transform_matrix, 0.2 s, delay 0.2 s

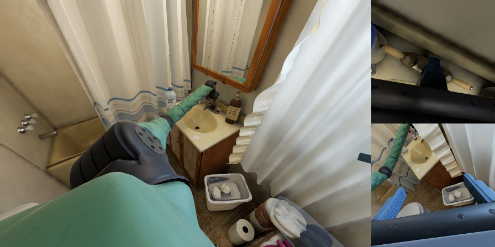R 613 -52 1211, 22 82 -53, 83 -44 -33, 110. L 886 784 888, 53 13 -84, 24 -97 0, 0. Camera 102 72 1495, 41 63 -66, 84 -54 0
right matrix: 0.504 0.834 0.223 0.613 0.368 -0.441 0.819 -0.052 0.781 -0.331 -0.529 1.211; gripper: 0.110
left matrix: 0.813 0.244 0.528 0.886 0.207 -0.970 0.129 0.784 0.544 0.005 -0.839 0.888; gripper: 0.000

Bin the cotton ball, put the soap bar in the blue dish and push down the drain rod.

right matrix: 0.503 0.835 0.224 0.613 0.367 -0.441 0.819 -0.052 0.782 -0.330 -0.528 1.211
left matrix: 0.814 0.244 0.527 0.886 0.208 -0.970 0.128 0.785 0.543 0.005 -0.840 0.878
